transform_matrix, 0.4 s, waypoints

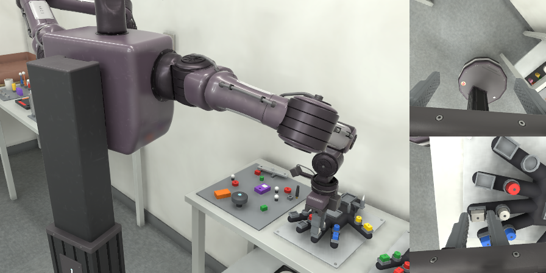R 257 -515 73, 0 0 -100, 99 -14 0, 26. L 424 286 315, 0 0 -100, 39 -92 0, 110. Base. Camera -679 -684 747, 79 45 -41, 50 -87 1
right matrix: 0.136 0.991 0.004 0.257 0.991 -0.136 0.000 -0.515 0.001 0.003 -1.000 0.073; gripper: 0.026
left matrix: 0.921 0.389 -0.002 0.424 0.389 -0.921 -0.004 0.286 -0.003 0.002 -1.000 0.315; gripper: 0.110
base: 0.000 0.000 0.000

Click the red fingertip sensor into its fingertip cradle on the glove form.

right matrix: 0.110 0.994 0.002 0.263 0.994 -0.110 0.002 -0.511 0.002 0.001 -1.000 0.089
left matrix: 0.921 0.389 -0.003 0.424 0.389 -0.921 -0.003 0.286 -0.004 0.001 -1.000 0.315
